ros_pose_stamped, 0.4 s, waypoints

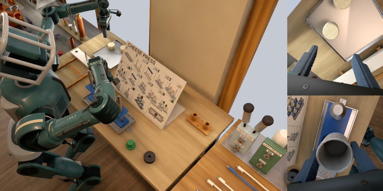R 342 -4 195, 14 -9 -99, -50 -86 0, 57. L 419 535 154, -1 0 -100, -42 -91 1, 64. Base. Camera 305 -825 1213, 16 60 -78, 97 -25 0
right_pose: {position: {x: 0.3424, y: -0.0036, z: 0.1947}, orientation: {x: 0.962, y: -0.260, z: 0.081, w: 0.024}}
right_gripper: {position: 0.0572}
left_pose: {position: {x: 0.4188, y: 0.5350, z: 0.1543}, orientation: {x: 0.977, y: -0.215, z: -0.005, w: 0.002}}
left_gripper: {position: 0.0645}
base: {forward: 0.0000, left: 0.0000, turn_left: 0.000}

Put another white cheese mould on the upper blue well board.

right_pose: {position: {x: 0.3506, y: 0.0102, z: 0.1710}, orientation: {x: 0.962, y: -0.260, z: 0.081, w: 0.024}}
right_gripper: {position: 0.0474}
left_pose: {position: {x: 0.4187, y: 0.5353, z: 0.1541}, orientation: {x: 0.977, y: -0.215, z: -0.005, w: 0.002}}
base: {forward: 0.0001, left: 0.0000, turn_left: 0.000}
